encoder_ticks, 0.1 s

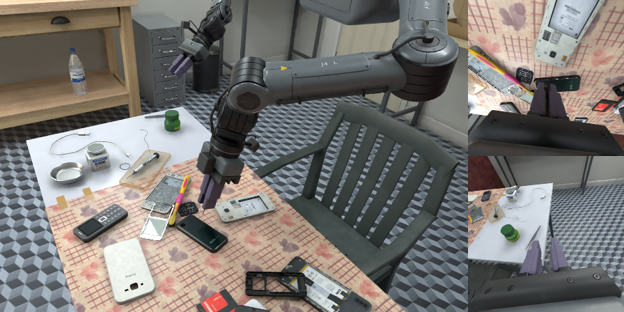R joints 57 77 -107 126 16 -31 -111, 453 -264 119, 77 28 -58, 35 -94 0, 22. L joints 59 50 -73 86 -64 -28 122, 566 333 60, 30 3 -95, -13 99 -1, 10. Torso joints 409. Base. Camera 782 882 579, -37 -74 -56, -91 41 5
2695,2929,829,3483,2228,1695,788,22,2719,2620,1212,3022,1318,1725,3437,10,409,0,0,2048

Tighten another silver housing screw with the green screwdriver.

2695,2931,829,3484,2227,1695,789,22,2779,2545,1186,2885,1182,1831,3448,0,408,0,0,2048
